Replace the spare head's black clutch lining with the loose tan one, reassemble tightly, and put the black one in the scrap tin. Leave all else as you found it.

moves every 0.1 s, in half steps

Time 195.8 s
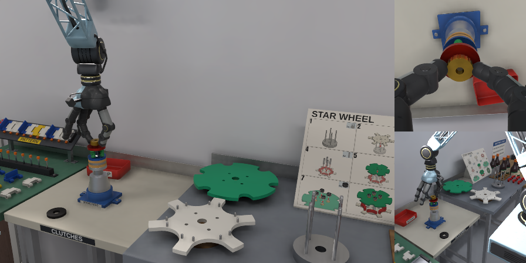C518 R417597537500600500414500551029t500472675i530605671m500525677r470605671e409453448

R499498498500604500500r500493504
R499498498502604499500
R499498498502602499500
R499498498500602500500
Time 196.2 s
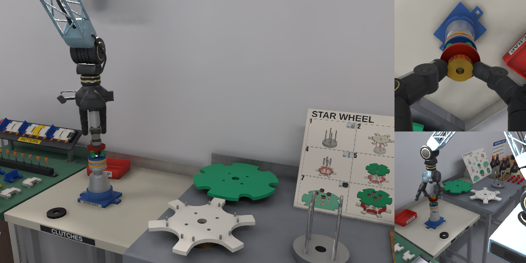C518 R417597537500600501470499596029t500472675i530599675m500525677r470599675e401451451

R499498498500602500500
R499498498500604500500
R497498499500602500500
R499498498500602500500
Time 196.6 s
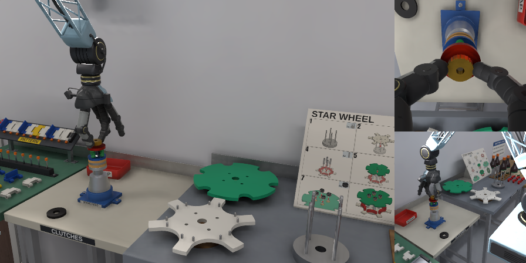C518 R417597536500600500541500591029t500473675i530599675m500525678r470598675e393451453

R499498498500600500500
R497498499500598500500
R499498498500598500500
R499498498500598500500
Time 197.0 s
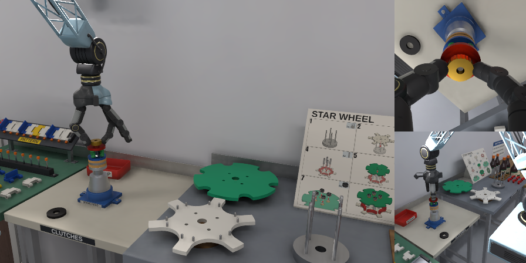C518 R417597536500600500590500543029t500473675i530599675m500525678r470598675e386451456

R497498499502600499500
R499498498502602499500
R499498498500602500500
R499498498501602502500e472502512
